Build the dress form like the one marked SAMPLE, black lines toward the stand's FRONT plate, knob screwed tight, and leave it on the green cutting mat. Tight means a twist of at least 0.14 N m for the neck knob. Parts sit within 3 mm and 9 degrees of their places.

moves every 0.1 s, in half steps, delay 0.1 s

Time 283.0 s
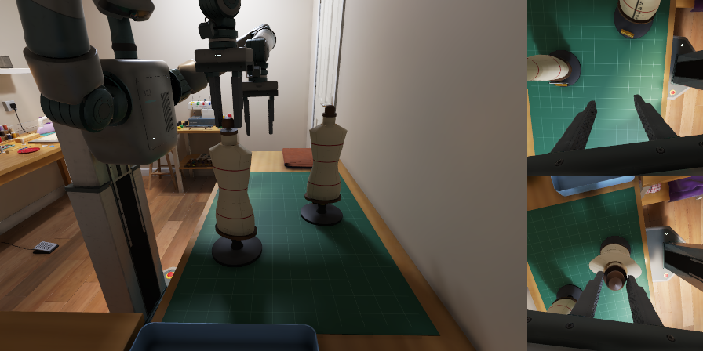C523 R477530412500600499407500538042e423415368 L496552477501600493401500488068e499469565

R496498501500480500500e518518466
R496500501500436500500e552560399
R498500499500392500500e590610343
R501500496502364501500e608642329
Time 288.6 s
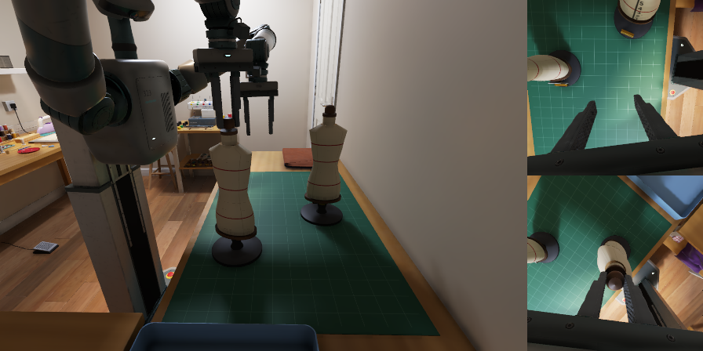C523 R477530412500600500407500464031e439436341 L496552477501600493401500488068e499469565

R500500500501642498500
R500500500500598500500
R498500499500554500511
hold
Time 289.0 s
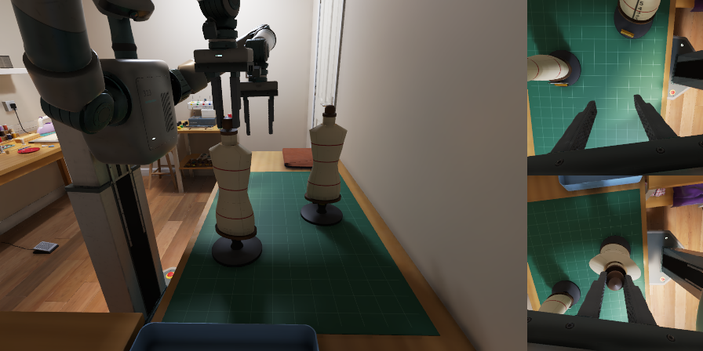C523 R477530412500600500406500533031e432427350 L496552477501600493401500488068e499469565

hold
R498498499
R498498501500486500500
R498498501500444500500
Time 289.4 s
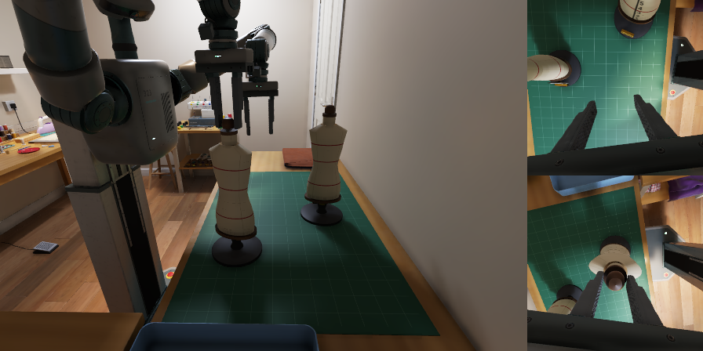C523 R477530412500600500407500537042e431426351 L496552477501600493401500488068e499469565

R498498501500400500500
R498498499500368500500e545556446
R499500498500354500500
R498500499500350500500
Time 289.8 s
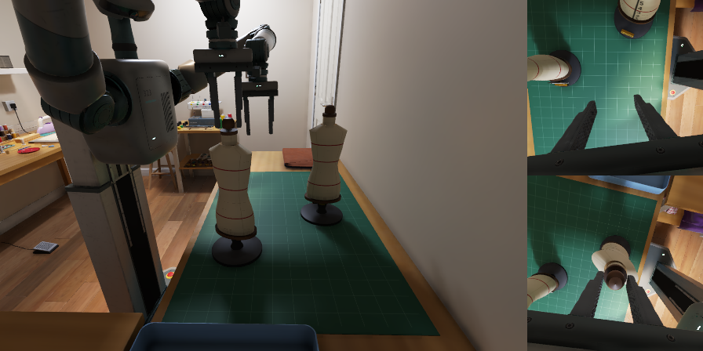C523 R477530412500600500401500487042e435431345 L496552477501600492401500488068e499469565

R498500501500348500500
R498498501500348500500e545564459
R498498499500348500500
R498498499500348500500
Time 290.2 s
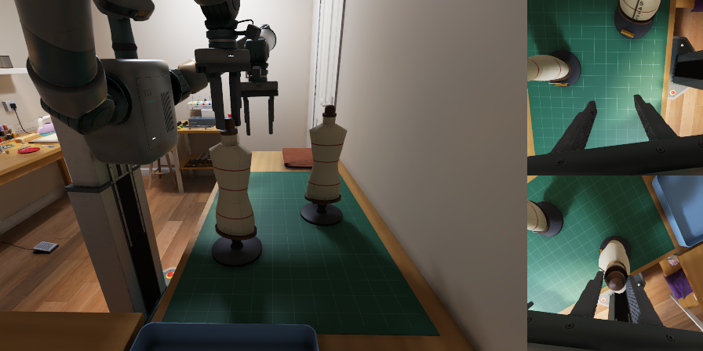C523 R477530412500600500451500413042e445443337 L496552477501600493401500488068e499469565

R498498499500348500500e541560472
R498500499500346500500
R498500501500346500500e537556480
R498500501500346500500
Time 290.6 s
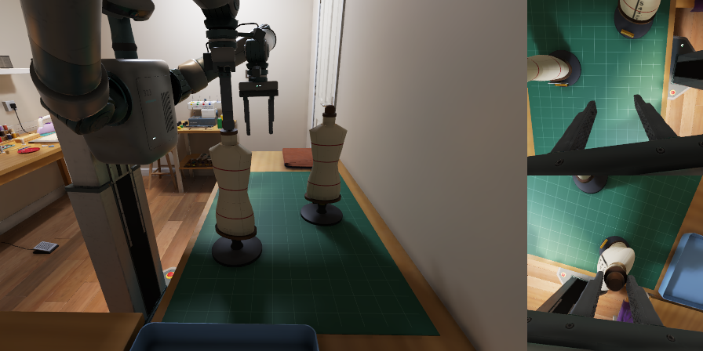C523 R477530412500600500532500405042e451452332 L496552477501600493401500488068e499469565

R498498501500362500500
R498498499500404500500
R498498499500446500500
hold
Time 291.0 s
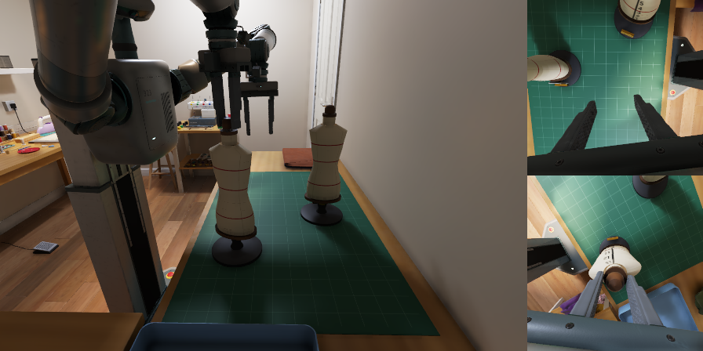C523 R477530412500600500579500439042e454458331 L496552477501600493401500488068e499469565

hold
hold
R498500501
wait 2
R498500501
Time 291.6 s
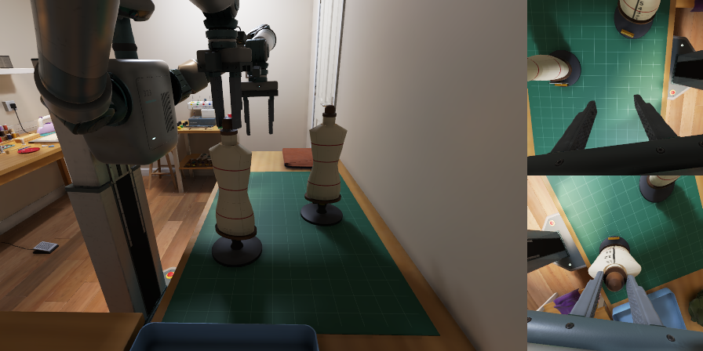C523 R477531412500600500582500443042e455459330 L496552477501600493401500488068e499469565

hold
R498500501
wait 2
R496500499500454500500e508512500
R496498499498408499500
R496498499498370501500
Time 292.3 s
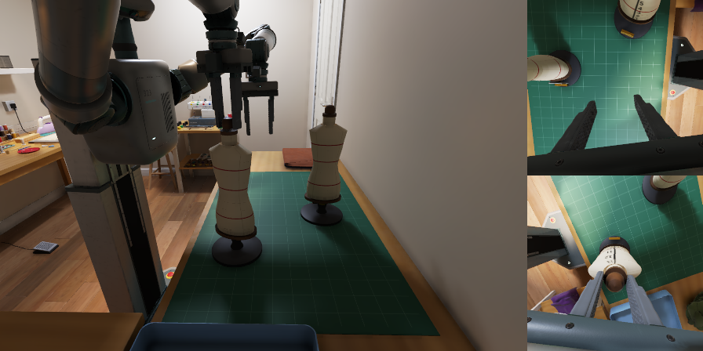C523 R477531412500600500588500453042e455460330 L496552477501600493401500488068e499469565

R498498499499356502500e533550495
R498498501499350502500
R498498501500348500500
R496498501500346500500e532554497
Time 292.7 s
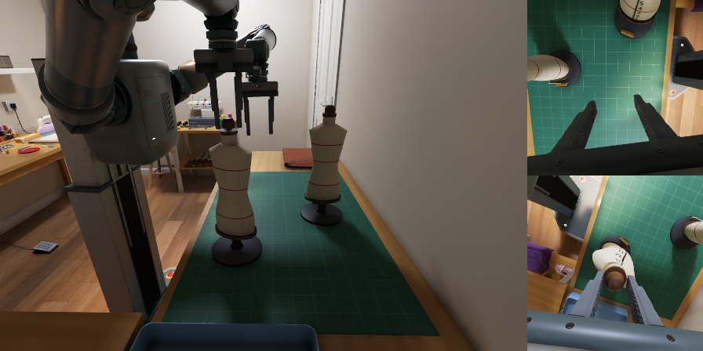C523 R477531412500600500596500528042e460466330 L496552477501600493401500488068e499469565

R498498499500346500500
R498500499499346502500e531550501
R498500499498354501500
R498500499498394499500
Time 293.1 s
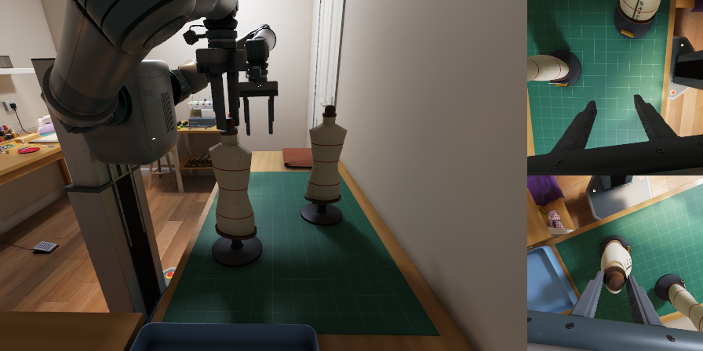C523 R477530412500600500544500590042e465475329 L496552477501600493401500488068e498469565

R498498501
R498498501500474500500
R496498501500492500460
R496498501500498500460
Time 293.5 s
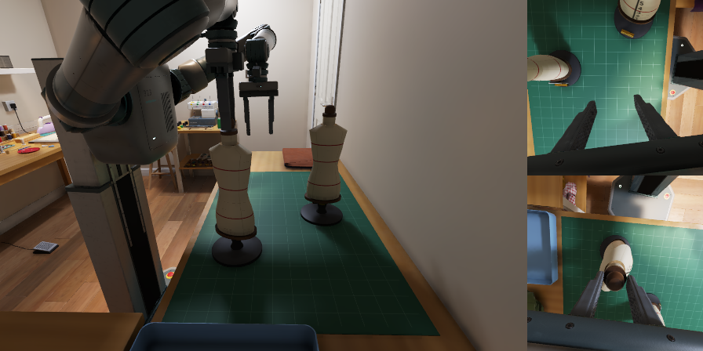C523 R477531412500600500509500600039e468479330 L496552477501600493401500488068e499469565

R498498501500500500469
hold
R498498501500508500500
R498498501500546500500
R498498501500592500500e480468496
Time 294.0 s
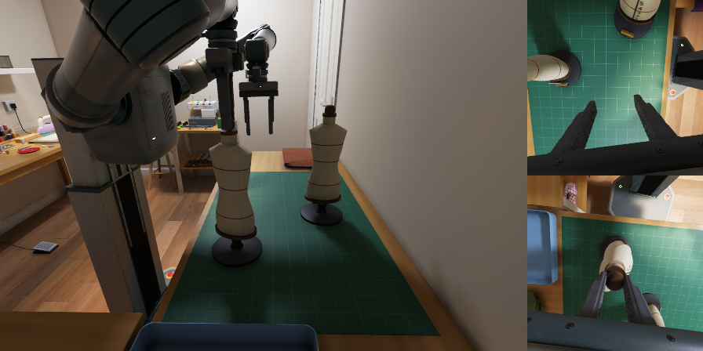C523 R477531412500600500511500599030e468479330 L496552477501600493401500488068e499469565

R498498501500628500500
R498498501500644500500
R498498501501650498500e471454500
R498498501501652498500
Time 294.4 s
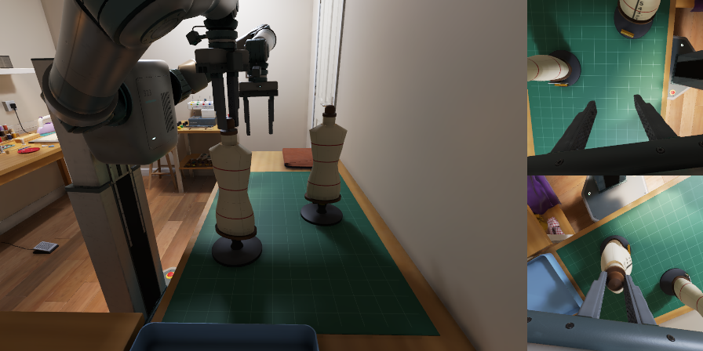C523 R477531412500600499576500565030e463472329 L496552477501600493401500488068e499469565

R498498501501652498500e466450501
R498498501501654498500
R498498501501654498500e467448505
R498498501501654498500
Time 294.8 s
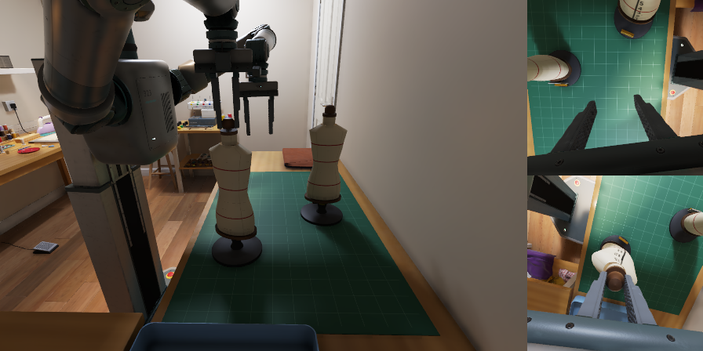C523 R477531412500600499599500487030e458464330 L496552477501600493401500488068e498469565

R498498501501652498500e466448509
R498498501501652498500
R498498501501652498500e464446515
R498498501501654498500
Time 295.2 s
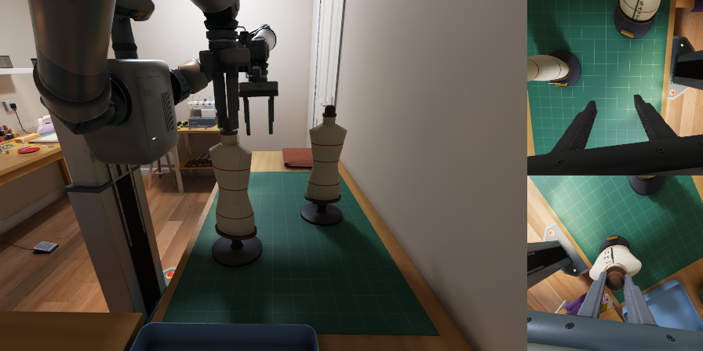C523 R477531412500600500565500424030e454457331 L496552477501600493401500488068e499469565

R498498501499654498500
R498500501498654499500e466444525
R498500501500654500500
R498500501500654500500
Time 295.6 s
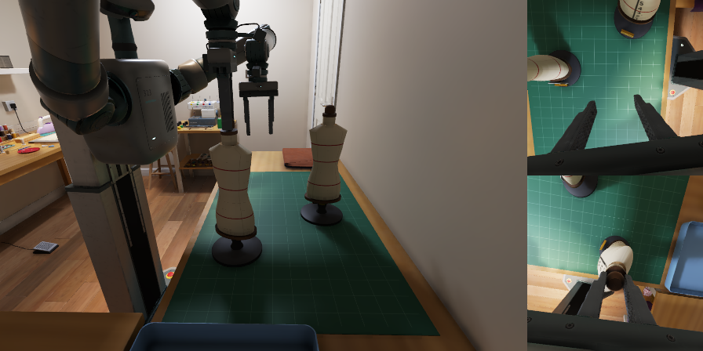C523 R477531412500600500487500401030e448449333 L496552477501600493401500488068e499469565

R498500501500654500500e462440537
R498500501500652500500
R498500501498652499500
R498500501498652499500
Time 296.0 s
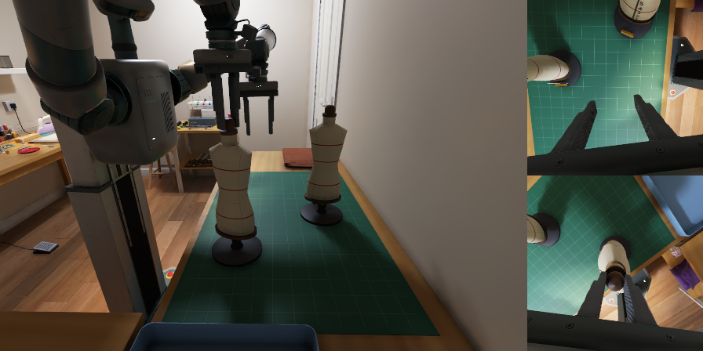C523 R477531412500600500412500452030e440437340 L496552477501600493401500488068e499469565

R498500501500654500500e457434560
R498500501501646498500
R498500501500608500500
R498500499498562499511
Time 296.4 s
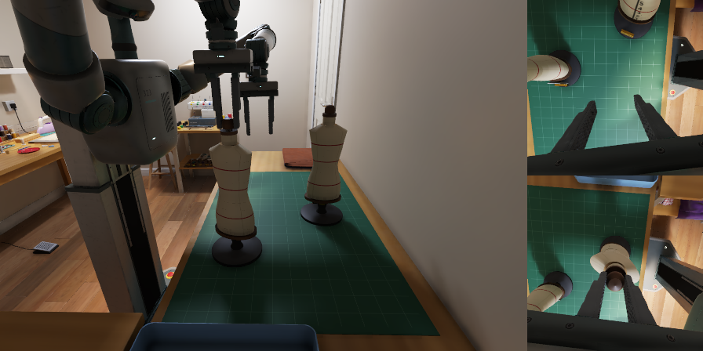C523 R477531412500600500402500521030e434429347 L496552477501600493401500488068e499469565

hold
R498498499
hold
hold
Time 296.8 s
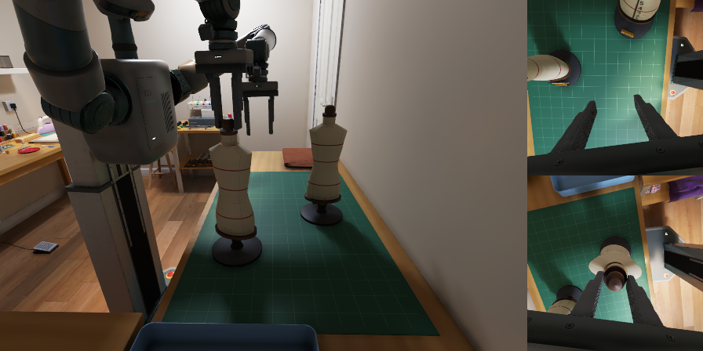C523 R477531412500600499408500538041e432426351 L496552477501600493401500488068e499469565

hold
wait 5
R498498499500454500500
R498498499500408500500
R498498499500370500500
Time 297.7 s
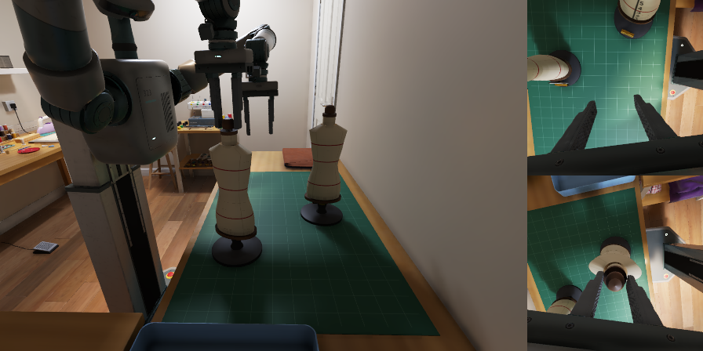C523 R477531412500600499404500528041e433428348 L496552477501600492401500488068e499469565

R498498499500354500500
R498498499500350500500
R498498499500348500500e545566453
R498498499499348502500
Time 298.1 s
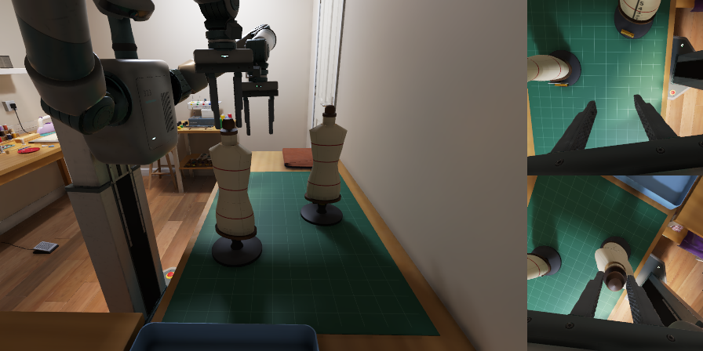C523 R477531412500600499408500462041e439436341 L496552477501600493401500488068e499469565

R498498501499348502500
R498498501499348502500e545562467
R498498501500346500500
R498500499500346500500e536556475
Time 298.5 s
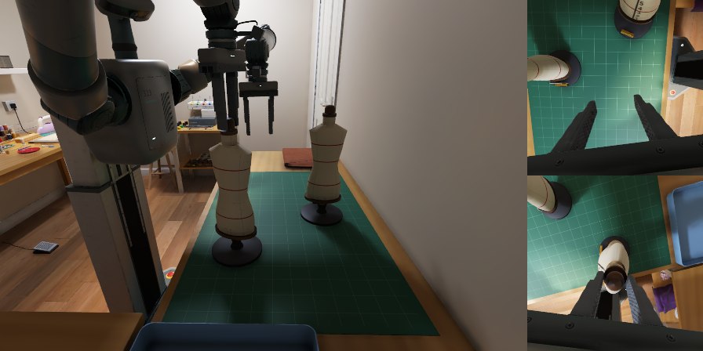C523 R477530412500600499466499406041e446446335 L496552477501600493401500488068e499469565

R498500499500346500500
R496500499499348502500
R498498501499348502500e538556484
R498498501499348502500
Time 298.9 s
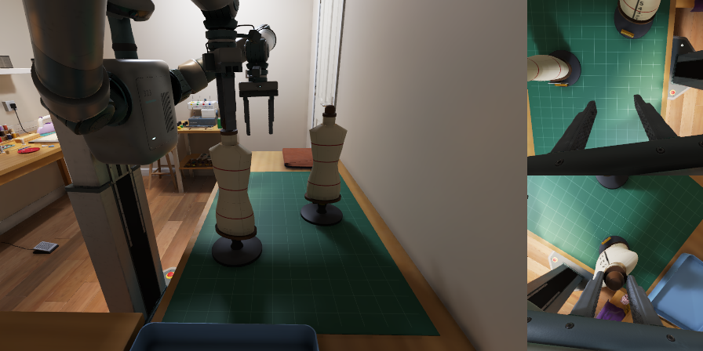C523 R477530412500600499548499412041e452455332 L496552477501600493401500488068e499469565

R498498501500348500500e534552489
R498498501500346500500
R498498499500346500500e533554493
R498500499499346502500
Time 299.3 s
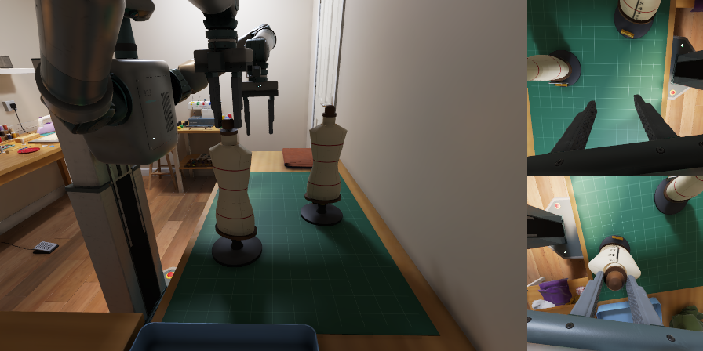C523 R477530412500600500597500476041e457463330 L496552477501600493401500488068e499469565

R498500499499348502500e532552497
R498498501499348502500
R498498501500348500500
R498498501500346500500e532552503
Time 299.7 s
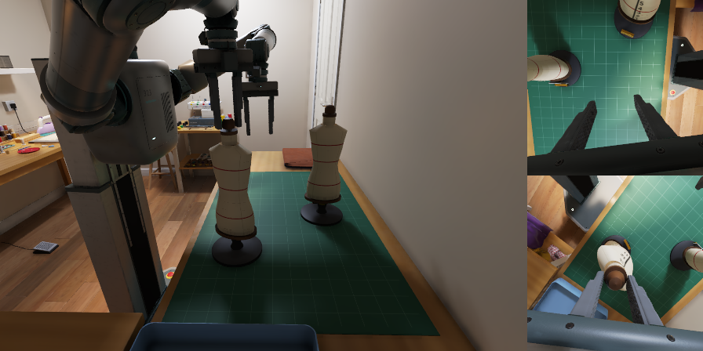C523 R477530412500600500583500556041e462471329 L496552477501600493401500488068e499469565

R498500501500346500500
R498498501498346499500
R498498499498354499500e531550509
R498498499498394499500
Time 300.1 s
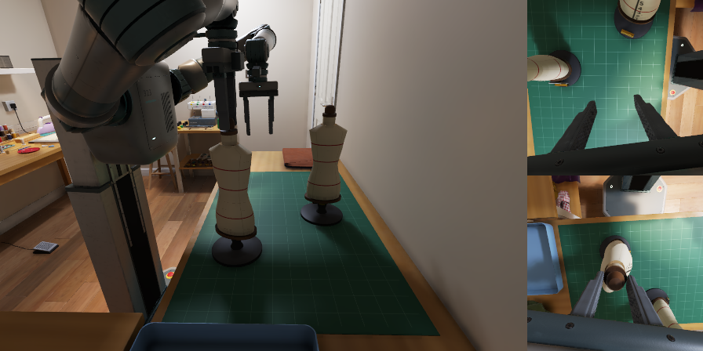C523 R477530412500600500514500599041e468479330 L496552477501600493401500488068e499469565

hold
R496500501500474500500
R496500501500492500460
R498500501500498500460
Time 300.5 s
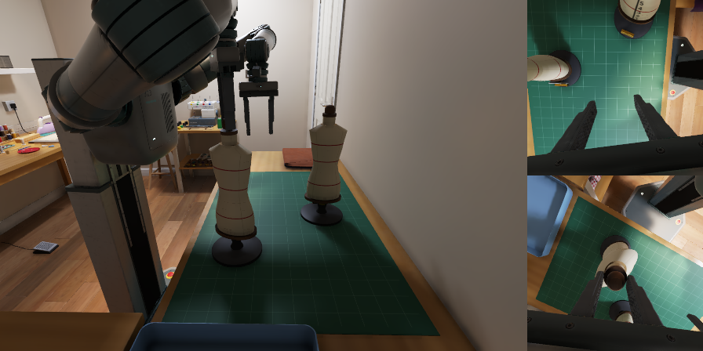C523 R477530412501600500469500595041e470483330 L496552477501600493401500488068e498469565

R498498501500500500460
R498498499500500500490
R498498499500508500490
R498498499500546500490
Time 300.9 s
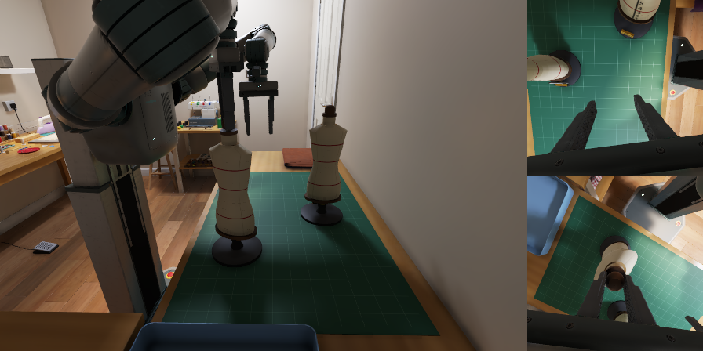C523 R477530412500600500467500595031e470484330 L496552477501600493401500488068e498469565

R498498499500592500500e481468494
R498498499500628500500
R498498499500644500500
R498498499500650500500e470450495
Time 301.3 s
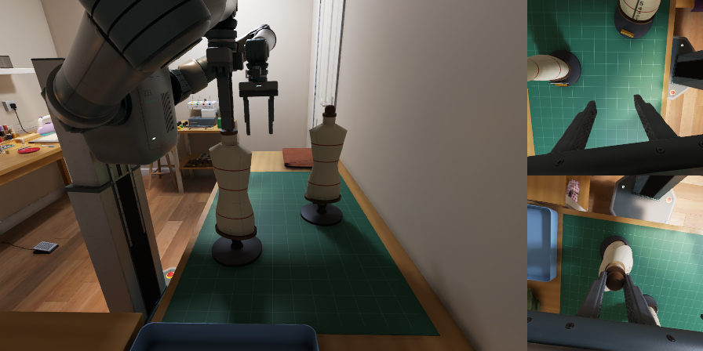C523 R477530412500600500514500599031e468480330 L496552477501600493401500488068e499469565

R498498499500652500500
R498498499501654498500e467448499
R498498499501654498500
R499498498501654498500e466450503
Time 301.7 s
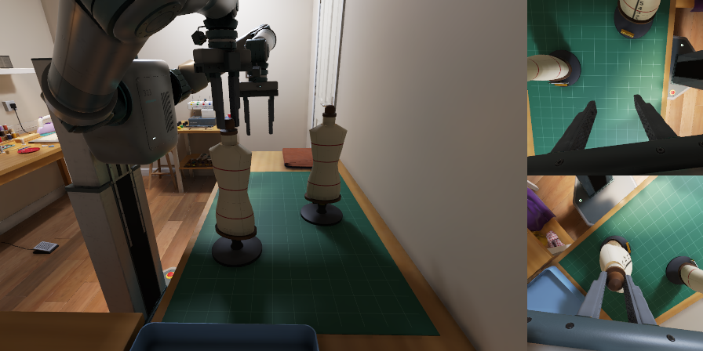C523 R477530412500600500582500557031e463472329 L496552477501600493401500488068e499469565

R499498498501654498500
R499498498501654498500e465448504
R499498498501654498500
R497498497501654498500e466446511
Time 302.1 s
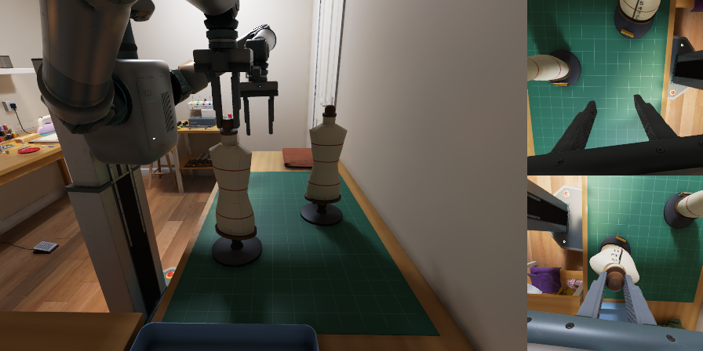C523 R477530412500600500597500476031e458464330 L496552477501600493401500488068e499469565

R496498499499652498500
R496498499499652498500e466446517
R496498499498652499500
R496498499500654500500e465446521
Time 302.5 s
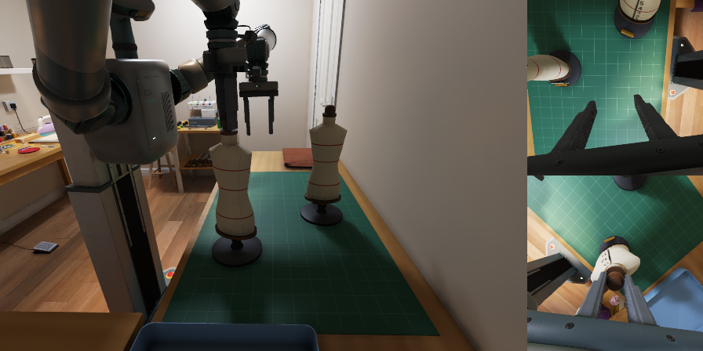C523 R477530412500600500548500412031e453456331 L496552477501600493401500488068e499469565

R496498499500654500500
R496498499500654500500
R496498499498654499500e463440533
R496498499498654499500
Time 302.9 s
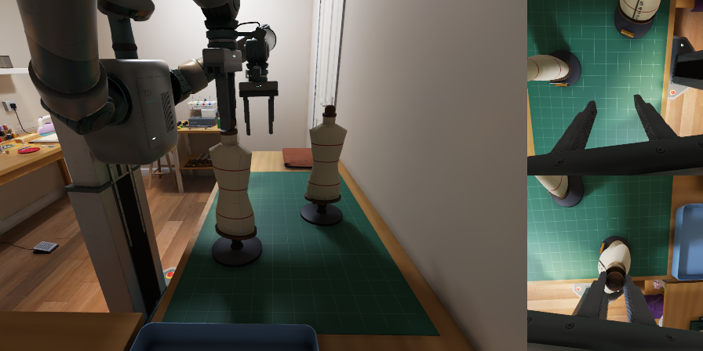C523 R477531412500600500467500406031e447447334 L496552477501600493401500488068e499469565

R496500501498654499500e461436541
R496500501500652500500
R496500501500652500500e458434552
R496500501500652500500
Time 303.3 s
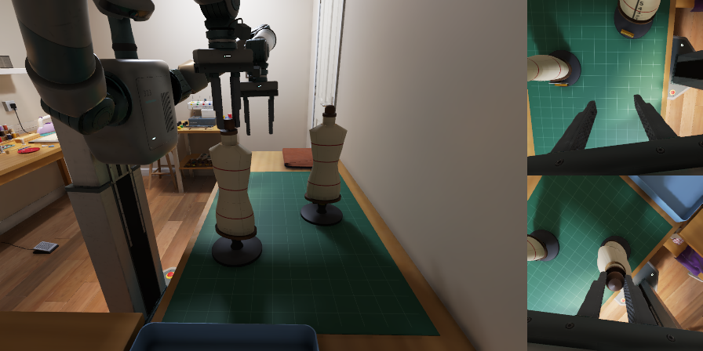C523 R477531412500600500404500471031e438435341 L496552477501600493401500488068e499469565

R498500501498646499500
R498498501498608499500
R498498501500562500511
hold
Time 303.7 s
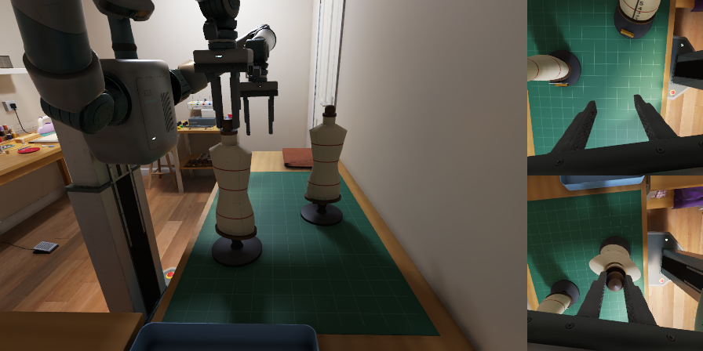C523 R477531412500600500406500535042e432427349 L496552477501600493401500488068e499469565

hold
hold
hold
hold
R498500499498454499500
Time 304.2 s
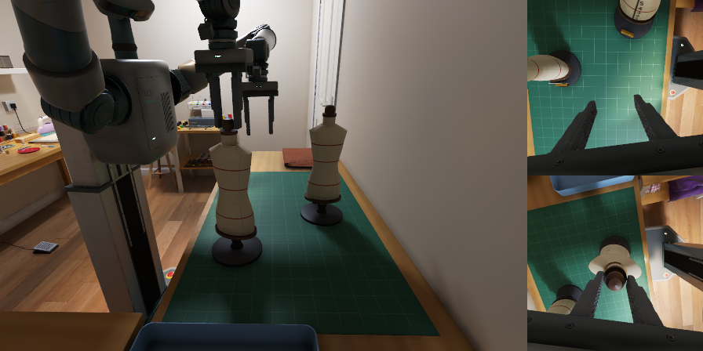C523 R477531412500600500407500538042e432426349 L496552477501600493401500488068e499469565

R498500499498408499500
R498500499500370500500
R498500499500354500500
R498498499500350500500e547566447
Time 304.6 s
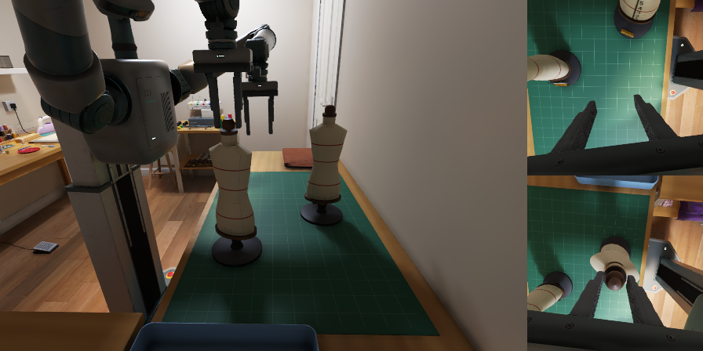C523 R477531412500600499400500501042e436431345 L496552477501600492401500488068e499469565

R498498499500348500500
R498498499500348500500e543562460
R498498499499348502500
R498498499500348500500
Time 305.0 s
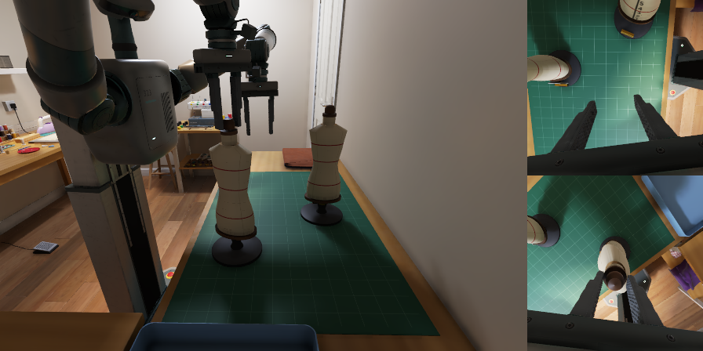C523 R477530412500600500439500421042e444444336 L496552477501600493401500488068e499469565

R498498501500348500500e541560472
R498500499500346500500
R498500501500346500500e539556482
R498500501499346502500
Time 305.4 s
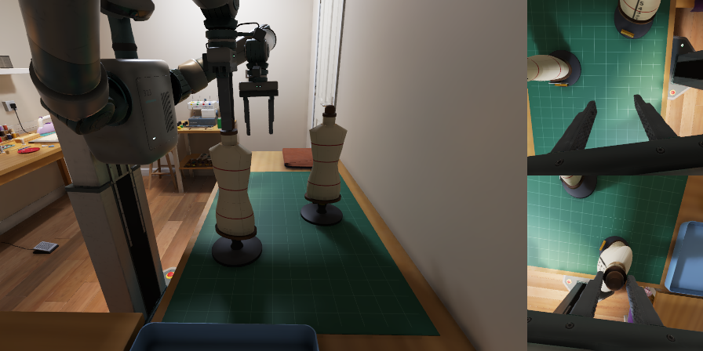C523 R477530412500600500518500402042e451453332 L496552477501600493401500488068e499469565

R498498501500348500500
R498498501500348500500e535554487
R498498499500348500500
R498498499498346499500
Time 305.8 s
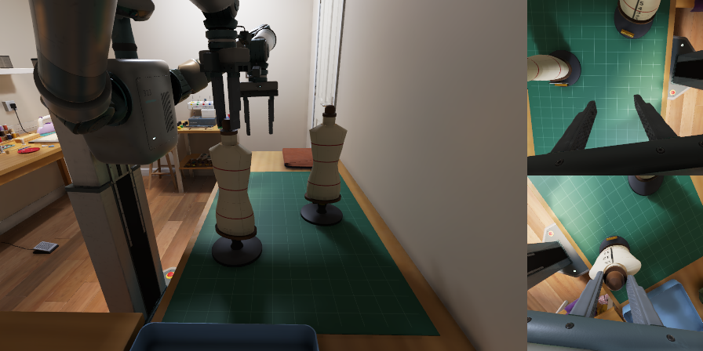C523 R477530412500600500585500447042e456461330 L496552477501600493401500488068e499469565

R498498499498346501500e535552496
R498498501499346502500
R498498501499348502500e532550499
R498498501499348502500
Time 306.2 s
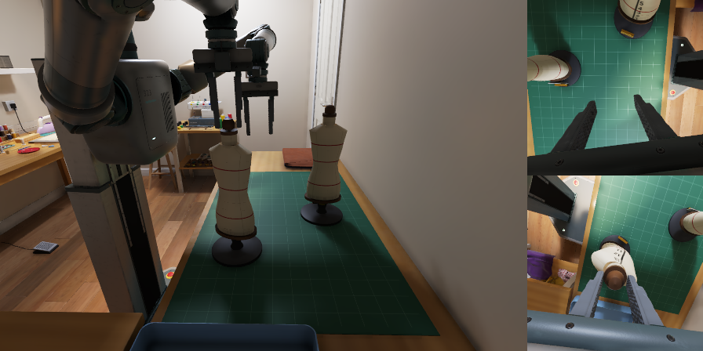C523 R477530412500600500596500528042e461469329 L496552477501600493401500488068e498469565

R498498501500348500500e533550501
R498500501500346500500
R498500501500346500500e532554503
R498500499498346499500
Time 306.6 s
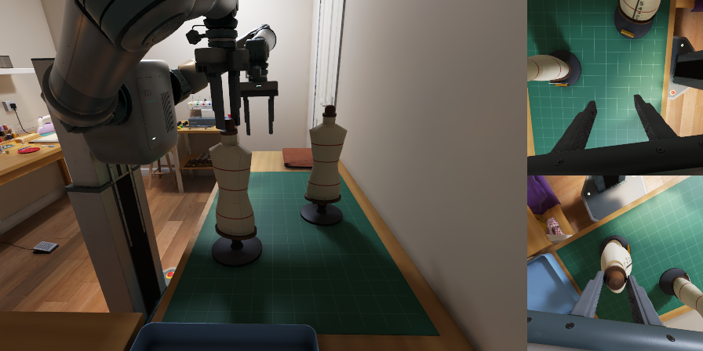C523 R477530412500600500553500585042e465475329 L496552477501600493401500488068e499469565

R496498499498356499500e529550506
R496498499498394499500
hold
R498500501499474502500
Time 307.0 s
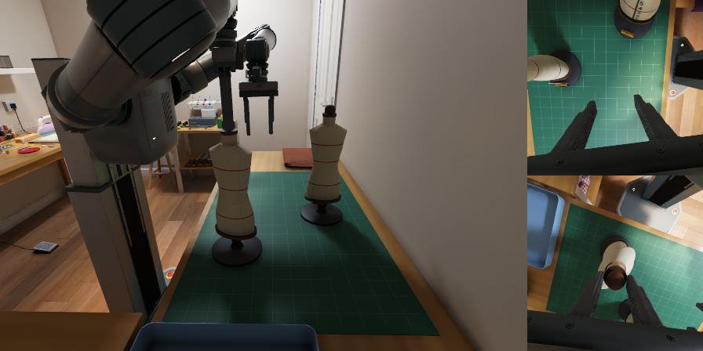C523 R477530412501600500474500597042e470484330 L496552477501600493401500488068e499469565

R498498501500492500460
R498498501500498500460
R498498501500500500466
hold
